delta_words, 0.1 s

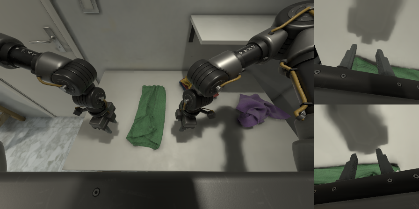R 115 497 237, -8 100 1, 1 1 -100, 43. L -217 499 229, 3 100 -5, 18 5 98, 44. Base. Head 0 54. Camera 573, 0 81 58, 100 0 0

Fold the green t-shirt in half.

R right 2 down 2 near 7 tipnear 2 cw 4 tipleft 1 L left 7 down 1 near 1 ccw 2 E500500
